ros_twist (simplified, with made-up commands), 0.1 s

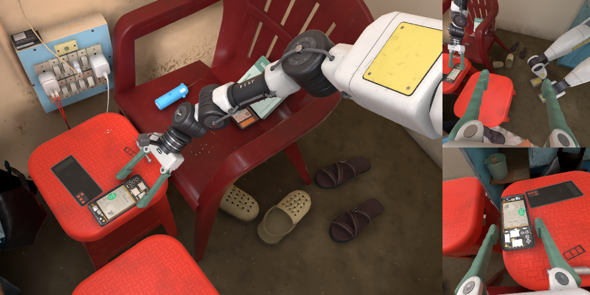R 717 -326 471, 46 61 -65, 80 -61 0, 87. L 394 79 774, -29 -73 -62, -87 48 -15, 124. Camera 440 98 1497, 7 -51 -85, -96 -25 7

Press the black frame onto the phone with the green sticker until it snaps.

right_twist: {linear: {x: 0.000, y: 0.000, z: 0.000}, angular: {x: 0.00, y: 0.00, z: 0.00}}
right_gripper: {position: 0.088}
left_twist: {linear: {x: 0.000, y: 0.000, z: 0.000}, angular: {x: 0.00, y: 0.00, z: 0.00}}
left_gripper: {position: 0.124}
